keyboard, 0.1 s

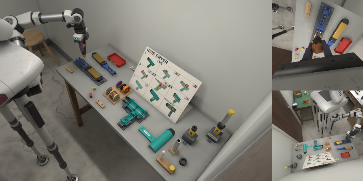R -293 809 1065, 1 100 1, 24 -1 97, 31. Base. Camera 1021, 5 75 66, 100 -7 0

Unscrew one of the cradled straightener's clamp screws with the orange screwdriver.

> r3 e6 x10
